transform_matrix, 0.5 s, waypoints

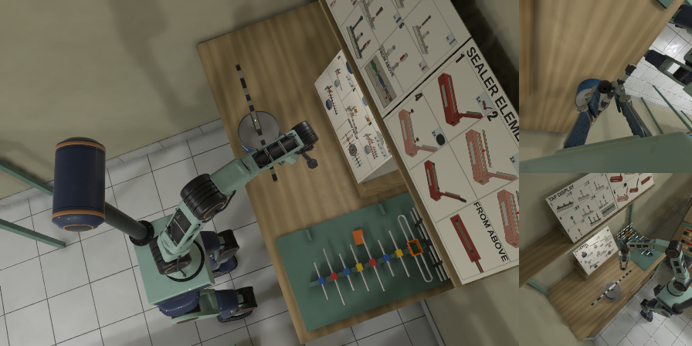R 468 204 221, -21 22 -95, -76 -65 1, 28. Base. Camera 370 -372 1782, 0 33 -94, 94 -32 -11
matrix: 0.621 -0.756 -0.207 0.468 -0.723 -0.654 0.222 0.204 -0.304 0.012 -0.953 0.221; gripper: 0.028
base: 0.000 0.000 0.000

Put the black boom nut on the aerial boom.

matrix: 0.893 -0.342 -0.292 0.422 -0.327 -0.940 0.101 0.347 -0.309 0.005 -0.951 0.226; gripper: 0.001
